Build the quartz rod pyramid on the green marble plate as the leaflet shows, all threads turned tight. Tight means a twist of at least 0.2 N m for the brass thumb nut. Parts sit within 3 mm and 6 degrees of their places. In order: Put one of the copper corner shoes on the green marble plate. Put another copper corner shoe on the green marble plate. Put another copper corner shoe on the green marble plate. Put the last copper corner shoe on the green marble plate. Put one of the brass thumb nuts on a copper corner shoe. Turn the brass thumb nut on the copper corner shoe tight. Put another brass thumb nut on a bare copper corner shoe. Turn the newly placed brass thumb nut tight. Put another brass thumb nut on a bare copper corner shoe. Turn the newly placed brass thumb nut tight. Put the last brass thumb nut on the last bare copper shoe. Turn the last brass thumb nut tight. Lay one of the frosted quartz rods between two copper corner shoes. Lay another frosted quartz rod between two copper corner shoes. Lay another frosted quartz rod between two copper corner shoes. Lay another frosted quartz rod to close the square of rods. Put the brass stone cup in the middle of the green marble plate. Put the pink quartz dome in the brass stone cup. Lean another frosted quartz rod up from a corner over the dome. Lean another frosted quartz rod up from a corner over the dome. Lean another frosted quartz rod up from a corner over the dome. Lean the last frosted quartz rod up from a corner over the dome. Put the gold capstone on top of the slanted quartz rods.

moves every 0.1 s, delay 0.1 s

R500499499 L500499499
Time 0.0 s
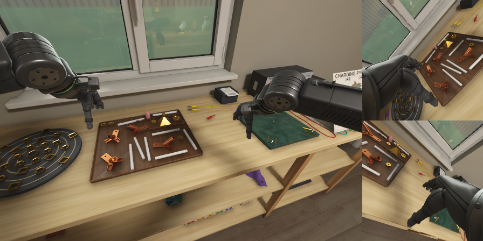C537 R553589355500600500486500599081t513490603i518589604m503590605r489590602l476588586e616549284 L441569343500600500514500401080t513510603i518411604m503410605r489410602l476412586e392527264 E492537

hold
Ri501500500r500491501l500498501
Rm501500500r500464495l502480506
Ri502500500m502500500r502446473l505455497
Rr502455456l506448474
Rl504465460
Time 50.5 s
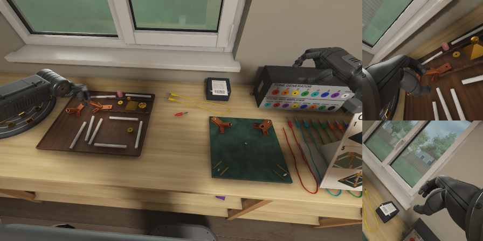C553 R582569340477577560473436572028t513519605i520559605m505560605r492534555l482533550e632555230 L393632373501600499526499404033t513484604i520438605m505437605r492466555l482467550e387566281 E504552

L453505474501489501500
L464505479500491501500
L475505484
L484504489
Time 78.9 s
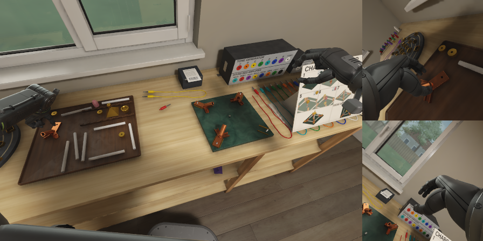C553 R582569339477577560473436572028t513519605i520559605m505560605r492534555l482533550e632555230 L353647353500600500600500505037t512485604i520436606m505435605r492466555l482467550e391574285 E504552

hold
hold
hold
L502499499
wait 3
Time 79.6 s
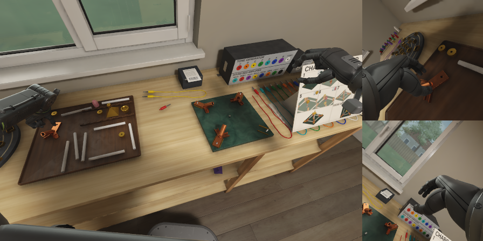C553 R582569340477577560473436572028t513519605i520559605m505560605r492534555l482533550e632555230 L354647353500600500600500505037t512485604i520436606m505435605r492466555l482467550e391574285 E504552

hold
L500507499
L500515499500501500500
L501522499
L500525499
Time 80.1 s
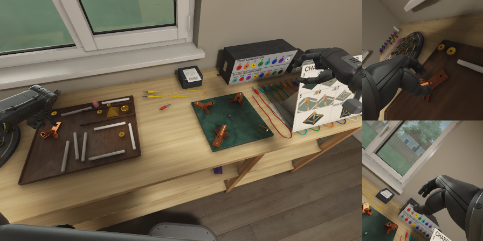C553 R582569340477577560473436572028t513519605i520559605m505560605r492534555l482533550e632556230 L354648353500600500600500504037t512485604i520436606m505435605r492466555l482467550e392575285 E504552

L501522499
L500518499t500497500i500504500m500503500
L501511499t500495500i500506500m500505500
L500506499i500506500
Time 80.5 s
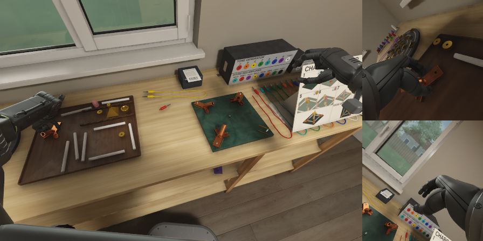C553 R582569340477577560473436572028t513519605i520559605m505560605r492534555l482533550e632555230 L354656353500600500600500504035t512484604i520438606m505437605r492466555l482467550e396579288 E504552

Lt500496500i500507500m500505500
Lt500496500i500502499m500505500
Lt500496500m500505500
Lt501500500i500503499m500501500
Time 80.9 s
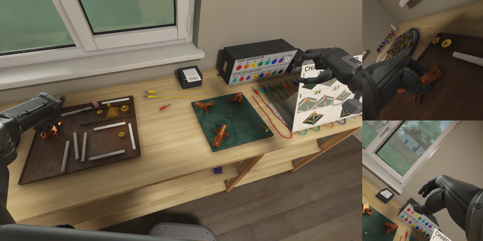C553 R582569340477577560473436572028t513519605i520559605m505560605r492534555l482533550e632556230 L354657354500600499600500503026t512481605i520442606m505442605r492466555l482467549e396580288 E504552

Lt501490497i499509498m500505498r500500499
Lt502479493i499514497m500510496r500500498l500500498
Lt503470489i498517495m500514494r500500497
Lt503471489
L501497498r500500498l500500498
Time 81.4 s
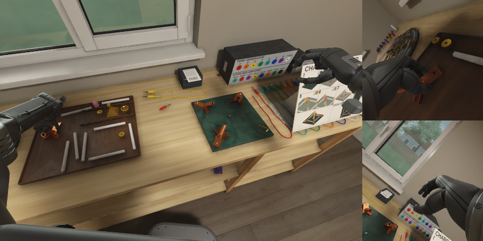C553 R582569340477577560473436572028t513519605i520559605m505560605r492534555l482533550e632556230 L354657354500600499600500503022t513479604i520445605m506444605r492466553l483467548e396580288 E504552

L501491498r500500498
L501484499t503471489r500500498l500500498
L500479499t503474491i498514496m499511496r499500498l500500498
L500481499t503471489i498516495m499512495r499500498
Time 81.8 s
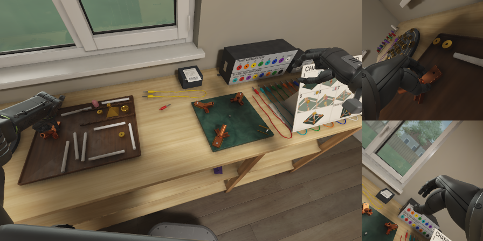C553 R582569339477577560473436572028t513519605i520559605m505560605r492534555l482533550e632555230 L354655353500600500600500504022t512479604i520445605m506444605r492467551l482467546e395579287 E504552

L500486499r500500498l500499498
Lm499513494r500499498
Lt504471489
hold
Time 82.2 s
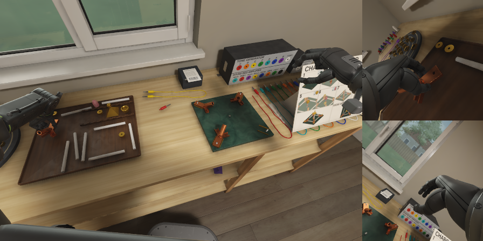C553 R582569339477577560473436572028t513519605i520559605m505560605r492534555l482533550e632555230 L354651353500600500600500504022t512479604i520445606m506444605r492466548l482466544e393576286 E504552

hold
L506494501500501500500
L512490504500503501500
L524487509500506501500
L536485514500510501500e499490503
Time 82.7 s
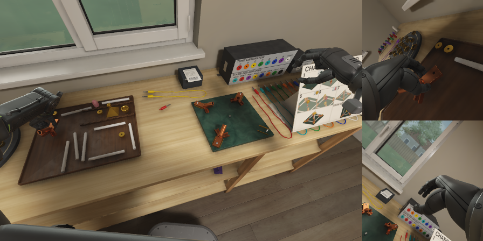C553 R582569339477577560473436572028t513519605i520559605m505560605r492534555l482533550e632555230 L355650354500600500600500503022t512479604i520444606m506444605r492466548l482466544e392576285 E504552

L550484518500515500500e499489504
L560484521500518500500e502490507
L567484522500520500500e504493507
L571484522500521501500e508495512
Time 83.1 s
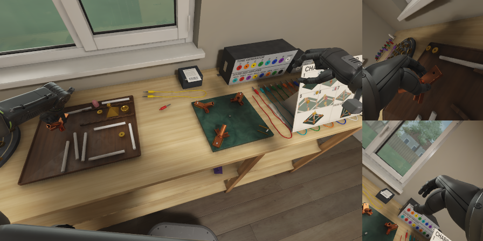C553 R582569339477577560473436572028t513519605i520559605m505560605r492534555l482533550e632555230 L368646359499600500599501489022t512479604i520444606m506444605r492466548l482466544e392573286 E504552

L573486521500521501500e511496514
L573487520500522501500
L573488518500522501500
L574488517500522500500e518495520
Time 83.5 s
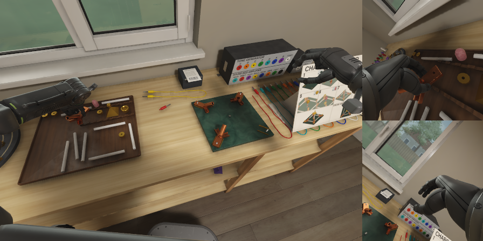C553 R582569339477577560473436572028t513519605i520559605m505560605r492534555l482533550e632555230 L392642367498600500594502465022t512479604i520444606m506444605r492466548l482466544e395571290 E504552

L574488516499521500500e521489522
L575488514499521500500e525485526
L575489513499521501500e528488526
L575489512500522501500e528495523
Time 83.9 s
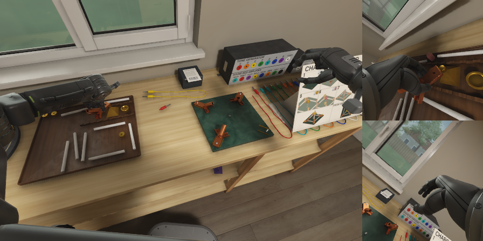C553 R582569339477577560473436572028t513519605i520559605m505560605r492534555l482533550e632555230 L412639372497600500585502447022t512479604i520444606m506444605r492466548l482466544e400569295 E504552

L575490510500522501500e529499521
L574490509500521501500e531500520
L575490508499521501500e533499520
L575490507499521500500e535499520
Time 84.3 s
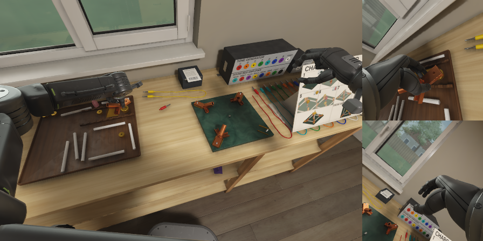C553 R582569339477577560473436572028t513519605i520559605m505560605r492534555l482533550e632555229 L435636376496600501570504429022t512479604i520444606m506444605r492466548l482466544e408567302 E504552

L576490505499522500500e538500520
L576490504499522501500e540500518
L576491503499522501500t505471489r500499499l500499499e541500516
L575491502499521501500e542500514
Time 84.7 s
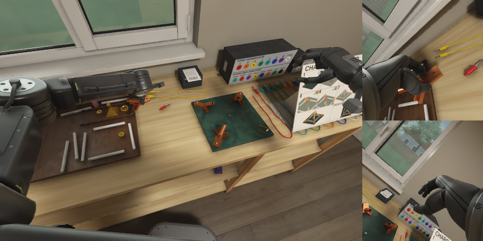C553 R582569339477577560473436572028t513519605i520559605m505560605r492534555l482533550e632555229 L459633378495600500552503415022t512479604i520444606m506444605r492466548l482466544e419567308 E504552

L575492500499521500500e544501513
L575491499500521500500e546498512
L575492497500521501500
L575492496499521501500r499499500
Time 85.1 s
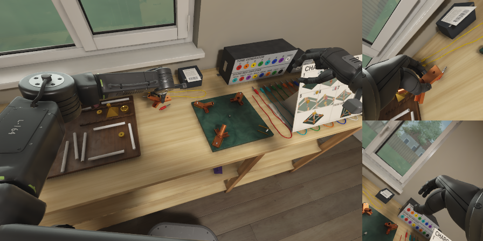C553 R582569339477577560473436572028t513519605i520559605m505560605r492534555l482533550e632555229 L482631379494600500531502405022t514479604i520444606m505444605r492465547l482465543e433567312 E504552

L575493494499522501500
L574494493499521501500
L569495491499520500500e550501500
L562495491499518500500
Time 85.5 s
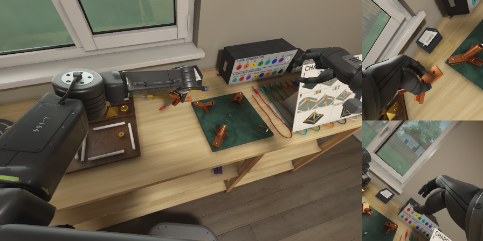C553 R582569339477577560473436572028t513519605i520559605m505560605r492534555l482533550e631555229 L508629378492600501506501400022t514479604i520444606m505444605r491464547l482465543e452567314 E504552

L550496491500514500500
L539497492500511500500
L527499493
L518500495
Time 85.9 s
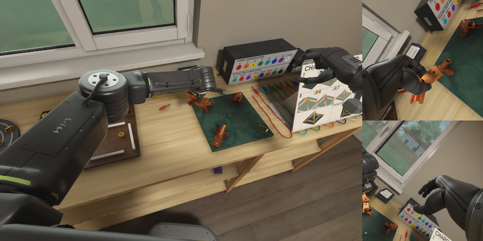C553 R582569339477577560473436572028t513519605i520559605m505560605r492534555l482533550e631555229 L523629376492600501492500400022t514479604i520444606m505444605r491464547l482465543e460567314 E504552

hold
hold
hold
Lt502471488
